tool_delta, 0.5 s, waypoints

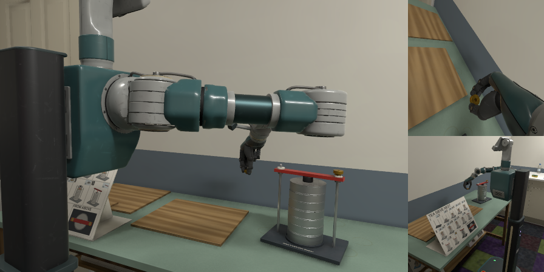R 159 217 1009, -1 100 2, -17 -2 98, 17, tips 14 29 124, 24 59 125, 7 63 125, -10 43 56, -22 42 51. Base. Camera 416, 0 10 100, 100 -2 0

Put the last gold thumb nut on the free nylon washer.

R475460462500500455485t501513497i499494498m499492497r500500500l501499500 B500500500
